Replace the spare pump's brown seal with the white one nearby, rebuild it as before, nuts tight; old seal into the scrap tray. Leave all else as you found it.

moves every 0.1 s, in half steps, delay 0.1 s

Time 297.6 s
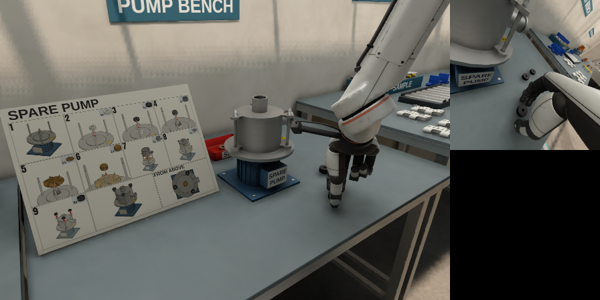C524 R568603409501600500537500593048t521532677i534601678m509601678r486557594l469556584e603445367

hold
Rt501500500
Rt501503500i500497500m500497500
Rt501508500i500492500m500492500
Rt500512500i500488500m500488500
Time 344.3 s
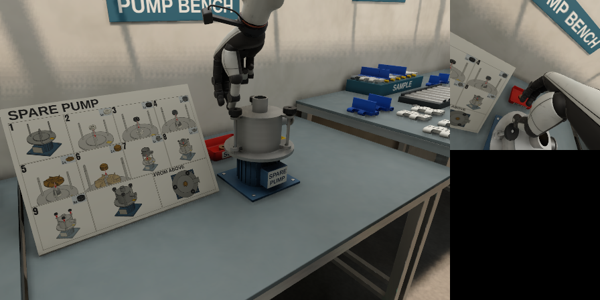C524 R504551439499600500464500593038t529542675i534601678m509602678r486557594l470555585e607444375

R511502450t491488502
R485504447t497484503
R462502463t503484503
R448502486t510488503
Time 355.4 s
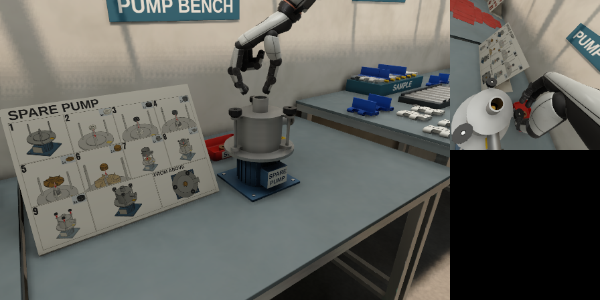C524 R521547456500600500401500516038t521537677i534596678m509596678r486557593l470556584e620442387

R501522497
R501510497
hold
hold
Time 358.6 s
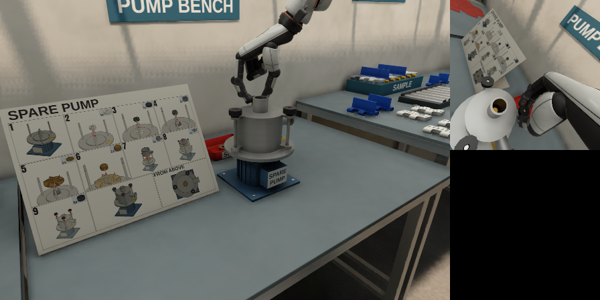C524 R521552455500600499408501539021t517545676i534585676m509590677r485561580l469559572e620441384

R503498501502536499500t511528491m499484494
R504498503502536499500
R504498503502534499500t512528490i498493497
R504498504502534499500
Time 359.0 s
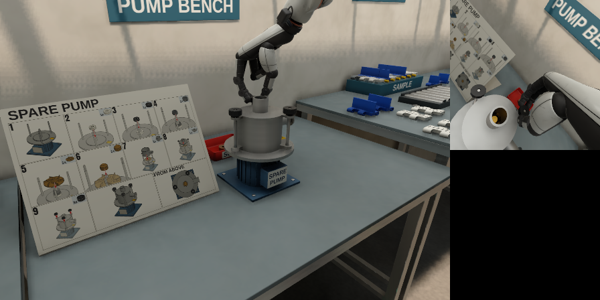C524 R521552455500600499421501561021t519546676i534584676m510591678r485561580l469559572e621440381

R504498504502534499500
R504498504502536499500t509527491i498494498m498482493
R504496504502532499500
R507496505
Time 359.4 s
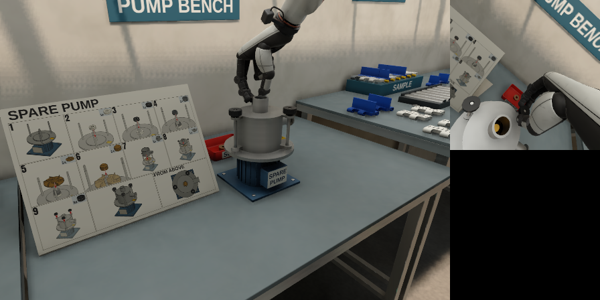C524 R520552455500600499437500578020t520546676i533584676m510591678r485561580l469559572e620440379

hold
hold
R507498505499526498500
R507498505500550500500
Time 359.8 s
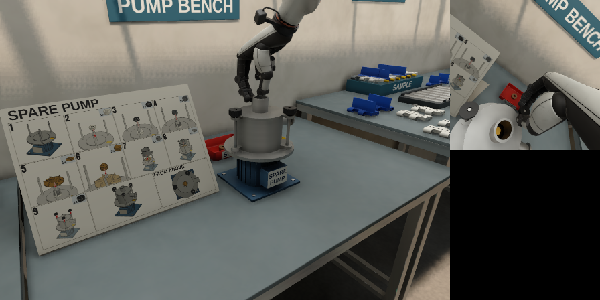C524 R520552455500600500442500582020t520546676i533584676m510591678r485561580l469559572e619440378

R509496504502560499500
R510496506502554499500t508519494i499496499m499486495
R510496506502536499500t503505499i499499500m500496499
Rt498499500i500501500m500501500
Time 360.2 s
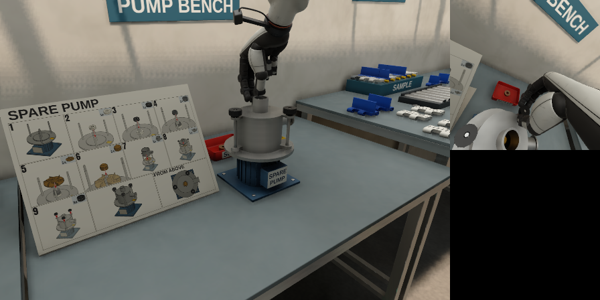C524 R520552455499600500474500597020t522546676i534584676m509591678r485561580l469559572e614442378

Rt497499500i500501500m500502500
Rt498499500i500502500m500503500
Rt498499500i500502500m500503500
Rt498495499i500506500m500505500r500499502l500499502
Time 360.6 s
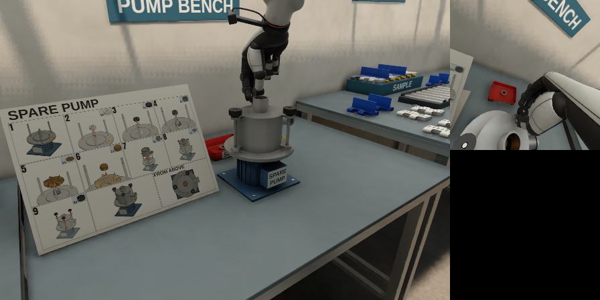C524 R520552456499600500480499598026t522542677i534586677m510593678r485561580l469559572e613442378

R506498499499500498500t498494500i500509501m500503500r500499505l501497504
R504498500t499494500i499510501r500498505l502496506
Rt500498500i500504501r500498510l501498507
Rt501500500
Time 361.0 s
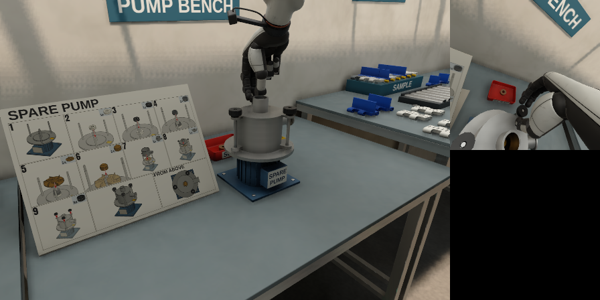C524 R521552456500600500481500598038t520537676i534595677m510597678r486559584l469556576e613442378

Rr500499506l500500503
Rr500500503l501500502
Rm499499500r500500502l501500502
Rr500500502l501500503
R502496499
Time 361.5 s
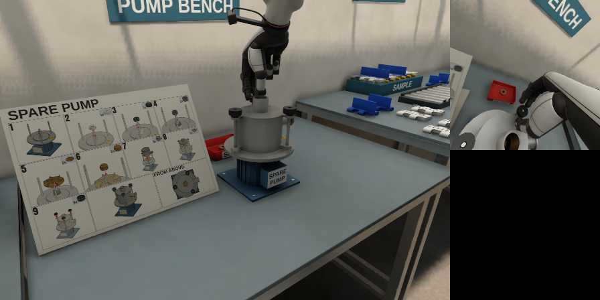C524 R521552456500600500481500598038t521537676i534596678m509596678r486557593l470556583e613442378

R502486499
R504470498t500496500i500504500m500504500
R504446498500502500500t500495500i500505500m500505500
R507434492500506500500
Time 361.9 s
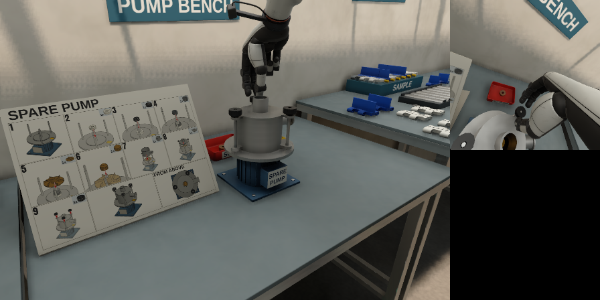C524 R521548456500600500481500598042t521535676i534598678m509598678r486557594l470556584e614442377

R528448462500510500500
R547474429500512500500
R558498411500514500500
R558514411499514498500
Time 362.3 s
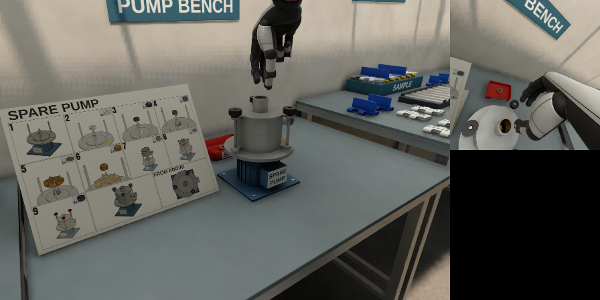C524 R528539446499600501488499599048t521532676i534601678m509601678r486557594l470556584e622438371

R558524415498512496500
R552528425498510496500
R534540452497508499500
R516548479
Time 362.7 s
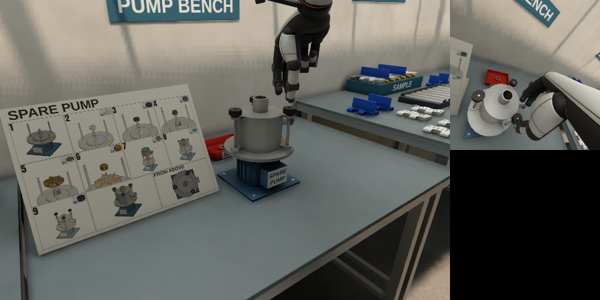C524 R539544429499600501497499600048t521532676i534601678m509601678r486557594l470556584e632435364

R504542496
R504530498
hold
R503502501
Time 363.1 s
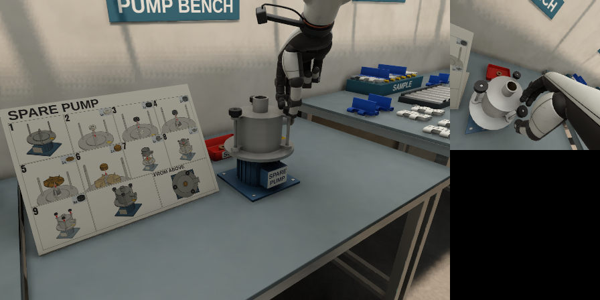C524 R539552427500600500498500600048t521532676i534601678m509601678r486557594l470556584e630435365

hold
hold
R502498513
R498498528
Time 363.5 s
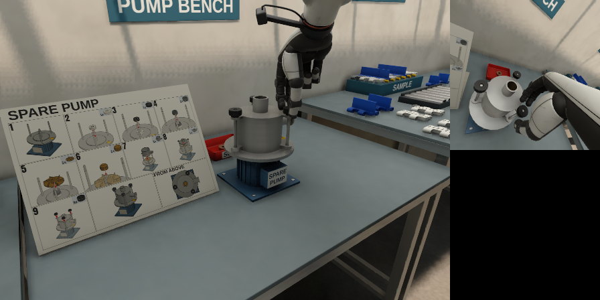C524 R539552428500600500498500600048t521532676i534601678m509601678r486557594l470556584e629435365

R485500532
R471500530
R475498539t502506500
R495498547t502509500
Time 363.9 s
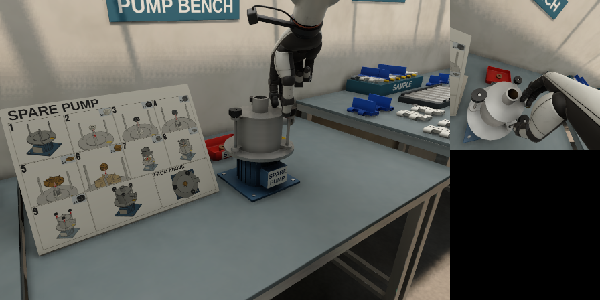C524 R535552434500600499498501600055t520525677i534601678m509601678r486557594l470556584e625436367

R520498544t501511499
R540498531t497511499
R553498507t493508498
R554500482t491502499
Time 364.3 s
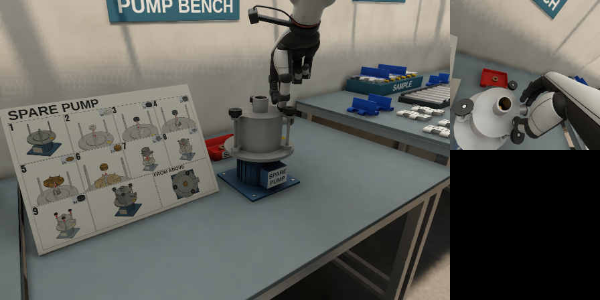C524 R539552442500600499499501600042t527538676i534601678m509601678r486557594l470556584e624437369

R534500461502500499500t493496500
R511502450t495492501
R483500453t499490502
R467500461t502488502
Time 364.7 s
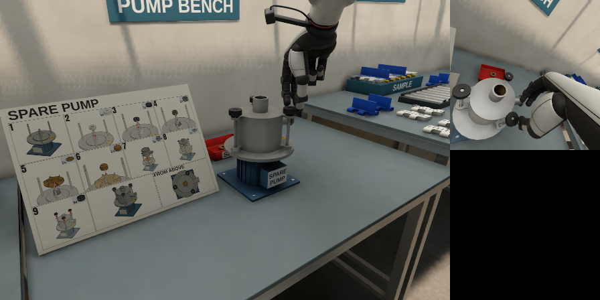C524 R544552435500600500499500600038t515542674i534601678m509601678r486557594l470556584e631435366

R470500466t507488503
R485498470t510494502
R500498482t505499501
R504498494t502502500
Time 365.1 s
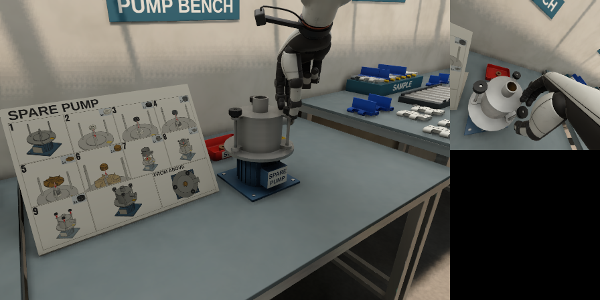C524 R539552428500600501498499600051t520528677i534601678m509601678r486557594l470556584e629435365

Rt500503499
Rt500503499
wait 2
R502500499500460500500t500504500i500496500m500495500
R502500499498422501500
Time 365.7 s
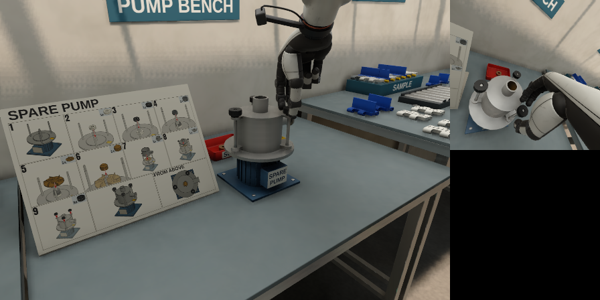C524 R539552427500600500499500600048t522532676i534601678m509601678r486557594l470556584e629435365

R506496499498426501500t500504500i500496500
R504498500499446503500t500506499m500497499r500500499l500500499
R502500499499458503500t500507499i499497500m500497499r500500496l500500497
R502498499498462501500t500508499i499497500m500496499l501500496
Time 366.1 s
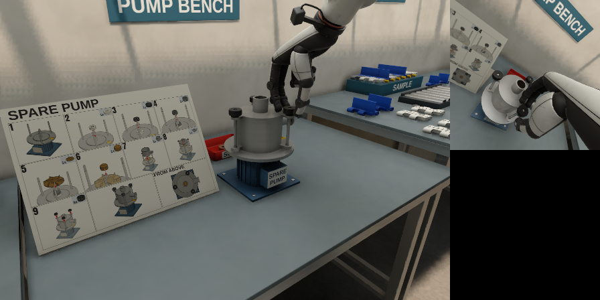C524 R540552427501600500451501587038t522537676i534596678m509596678r486557594l470556584e639434362

R502498499498462501500t500497501i500500501m500502501r500500501l501500501
R502500499499466503500i501502500m500503501
R503500501501472502500
R503500501500474500500
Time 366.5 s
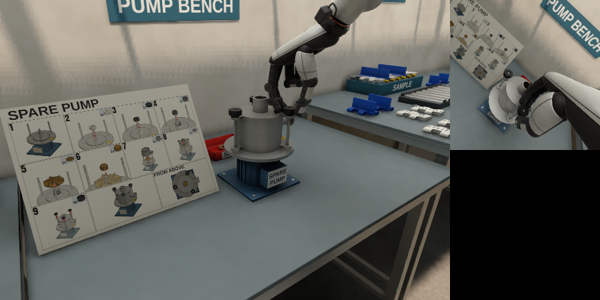C524 R539552427500600500429500570035t522539676i533595678m509595678r486557593l470555583e641433362

R502500499498474501500i500501500
R502500499498474501500
R502500499498474501500
R499500498498474501500m501501500
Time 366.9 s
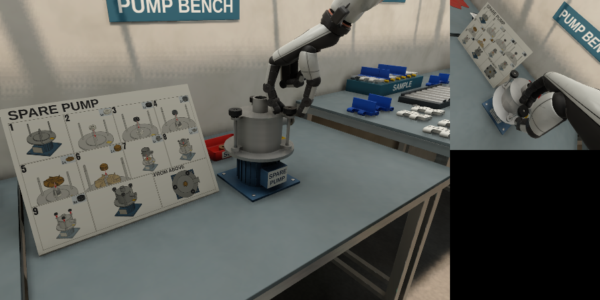C524 R540552428500600500417500555038t522537677i534597678m508595678r486557594l470556584e642433362

R498500496498474501500m501503500
R496500497499470498500i500499500m502505501
R496500497499464498500m502507501
R494502496497460499500m502509502
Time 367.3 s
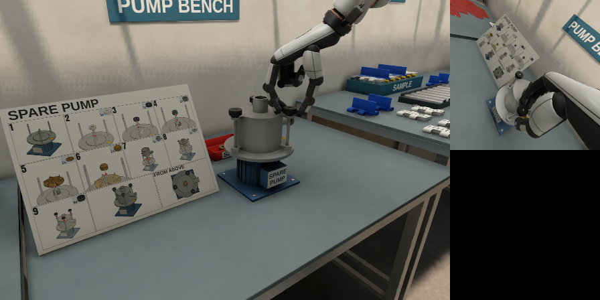C524 R541552428500600501408499539036t522537677i534597678m508590676r486557594l470556584e641434364

R492504493497460499500m503511502
R492504493496460497500m503513503
R492504493496454497500m503515503
R492504493496438496500m502516503
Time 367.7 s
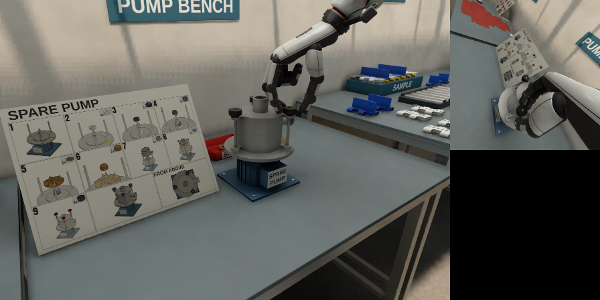C524 R541551428498600502401498514034t522537677i534596678m509589676r486557594l470556584e638434367

R497504499497426495500t500502500m500506502
R503502501496444497500t500508500i500494500m498489500
R504500500497476499500t500513500i500489500m498486499
Rt499500500i500488500m499485499
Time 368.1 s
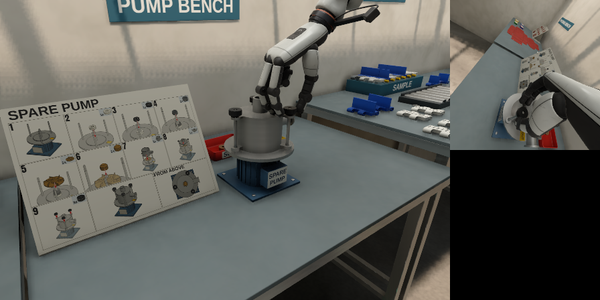C524 R539552428499600501405500469038t522538677i534595678m510600679r486557594l470556584e631437376

Rt499503499i500501500m500499499
Rt500511496i499501499m500499498r500500498l500500498
Rt502524493i498497497m499495496r500500496l500500496
Rt502530490i498490496m499489495r500500496l501501496
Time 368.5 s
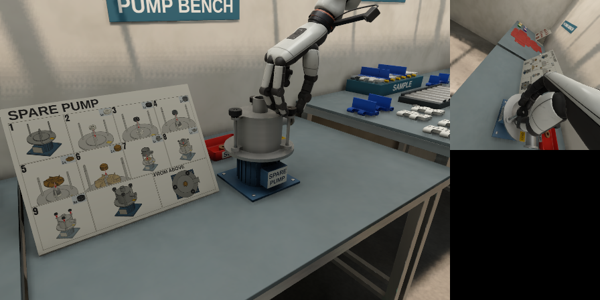C524 R540552428500600501405500468028t522541677i534589678m509590678r486557594l470556584e630437377

Rt502530490i499490497m499489496r500500496l501501496
Ri499491497r500500496l501501496
Rt502530490i499490497m500489496r500501496
Rr500501496l500501497
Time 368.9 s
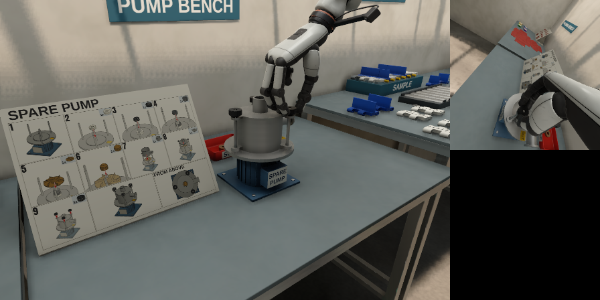C524 R540552428500600500405500468022t522544676i533586676m508588676r486557588l470557579e630437377

Rr500501496l500501497
hold
R498498496500522500500i498491497r500501496l500501497
R496498497500552500500
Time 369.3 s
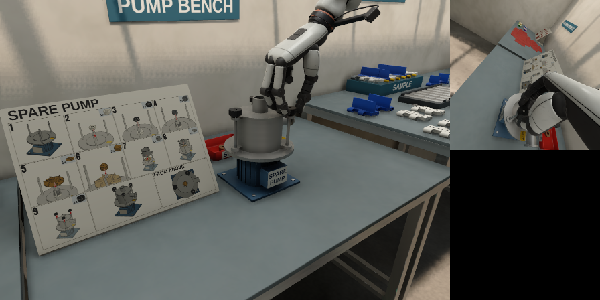C524 R540552428500600500405500468022t522544676i534586676m509588676r486558583l470558575e630437377

R498498496500568500500
R496498497500560500500r499502498l500501499
R497498499503544501500
R498498501503536501500t509530490m499487495r499502499
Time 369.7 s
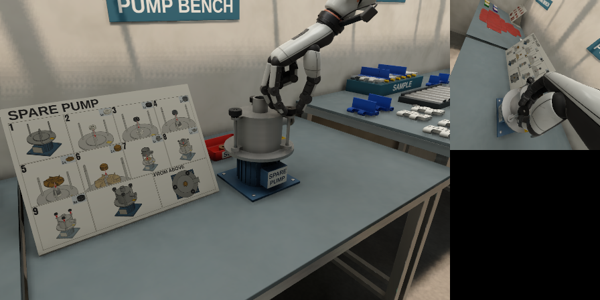C524 R540552427500600499400500508021t517544676i533585676m510589677r486559580l469559573e636435369

R499498503502534499500
R499500503499536498500t514529490i499493498
R498500505498538496500
R499500507496538497500t516529490i499494498m496485493
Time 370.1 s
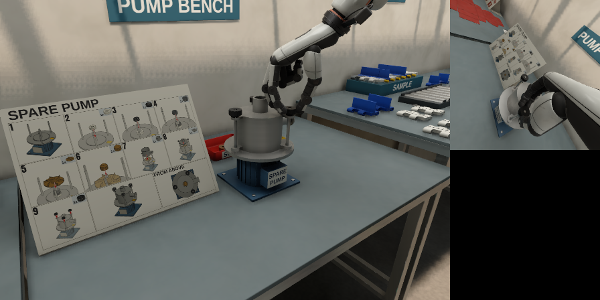C524 R540552427499600501405498530021t513545675i533583676m512591678r485561580l469560572e640434364

R500502509496536497500
R501504511496534496500
R501504511497532495500t506524492
R502504513497530495500t500520493m497483492
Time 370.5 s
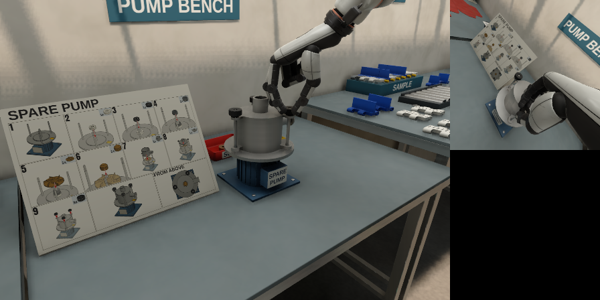C524 R539552426498600501414497550014t527551674i533581675m511592679r485561580l469560572e642433362

R504502513497530495500
R506502513497530495500
R506502513499530494500t496522492i499495499m498482493
R510500511500528496500
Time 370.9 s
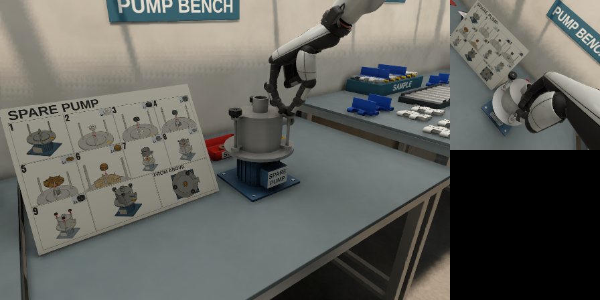C524 R538552426498600500425499566010t530554674i533579675m510592678r485561580l469560572e642433361

R510500511501524497500
hold
hold
Rt494522491i499495498m498482493
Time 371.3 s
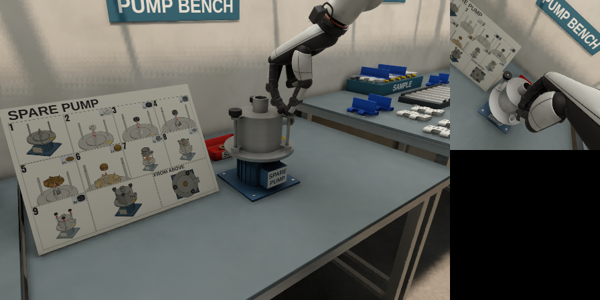C524 R538552426499600500436500577009t531555674i532578675m510591678r485561580l469560572e641434362

hold
Rt496513496i499497499m499489497
Rt499502499i500499500m500498499
Rt500499500i500501500m501501500
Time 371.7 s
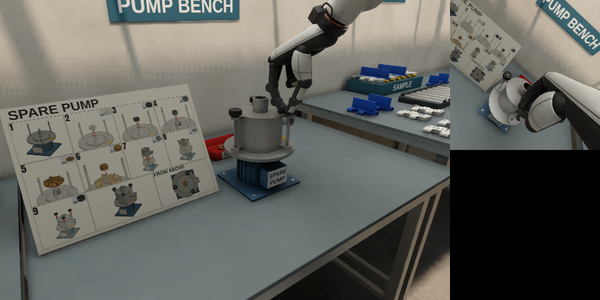C524 R538552426499600500436500576009t531554674i532578675m509591678r485561580l469560572e641434362

Rt499499500i500502500m500502500
Rt498499500i500502500m500502500
Rt498498500i499503500m500502500
Rt494491501i500509501m500504499r500499502l501498503
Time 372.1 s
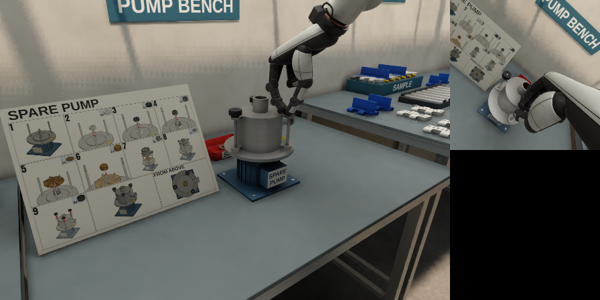C524 R538552427500600500436500577013t533552674i533580675m510594679r485561580l469560572e641434362

Rt490487502i500513502r501495505l501497504
Rt487486502i500513503m499501500r500497509l501497508
Rt488489501i500509502m499497500r500499505l500500505
Rt495496501i500502501r500500504l501499504
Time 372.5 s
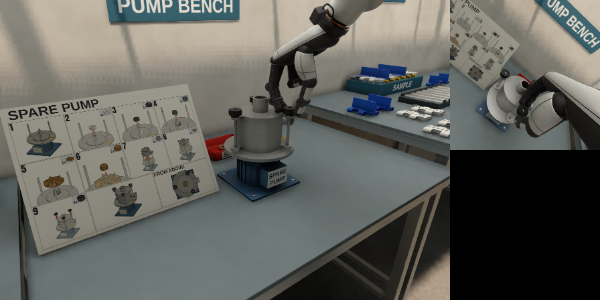C524 R540552428500600500436500577035t522539676i533594678m509597678r486557587l469556578e641434362

Rt501501500i501500500m500498500r500500503l500500502
Rt503504500i501498500r500499504l500500502
Rl500500502
Rr500500503l501500502
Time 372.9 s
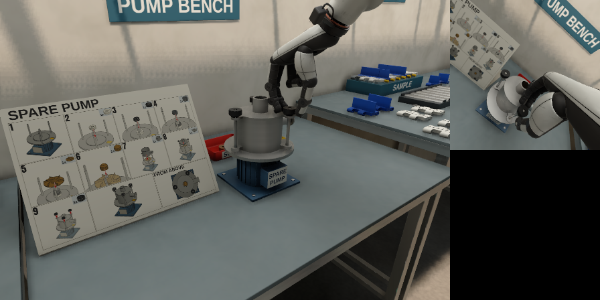C524 R540552427500600500436500577035t521538677i534595678m509594678r486557591l469556581e641434362

R502496499l501500502
R502486499r500501502l501500502
R502472499
R502452499l500499501
R509440491500502500500t500496500i500504500m500504500
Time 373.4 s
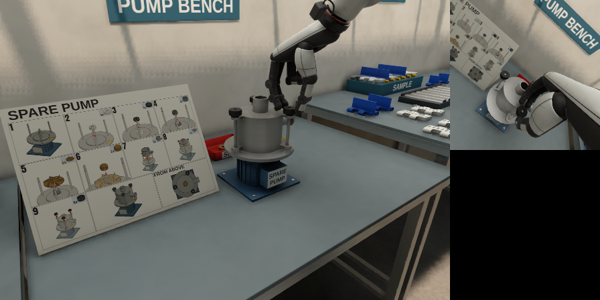C524 R539549427500600500436500577034t521539677i534594678m509594678r486557594l470556584e643433361

R520436472t500490500i500510500m500510500
R532440453500504500500t500485500i500515500m500515500
R544450436500504500500t500486500i500514500m500514500
R551460428499504498500
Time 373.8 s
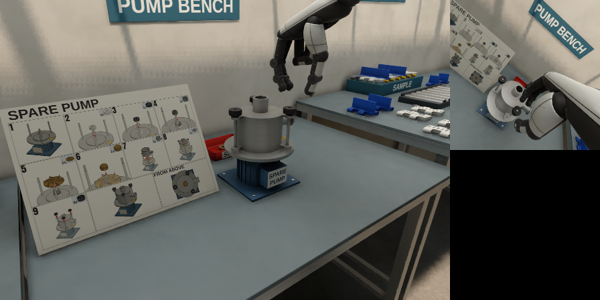C524 R543536422499600500438499578052t521530677i534603678m509603678r486557594l469555585e653434355

R551466423499504498500
R546468428499504498500
R542472436496504497500
R532478453496502497500
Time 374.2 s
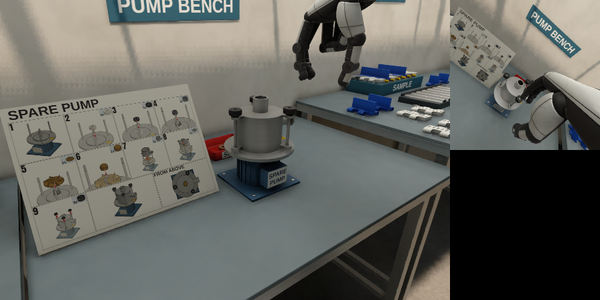C524 R554528406499600502441498580069t521521677i534612678m509612678r486557594l469555585e673437350

R521486470
R512492483
R505498493
hold
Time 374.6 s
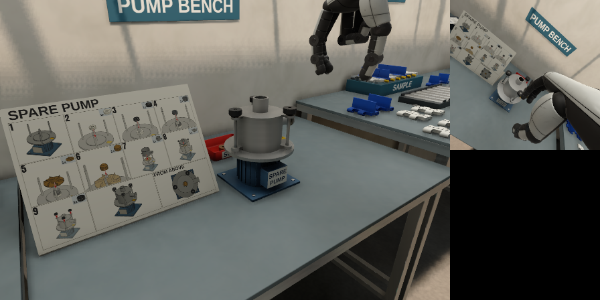C524 R559525399499600501441499581069t521521677i534612678m509612678r486557594l469555585e681440350

hold
hold
hold
R500500500500502500500
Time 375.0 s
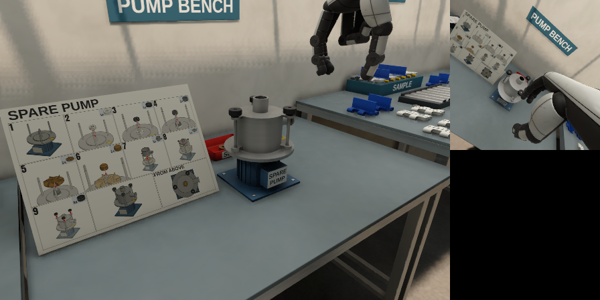C524 R559525398500600500441500581069t521521677i534612678m509612678r486557594l469555585e681440350

hold
R499500503
hold
hold
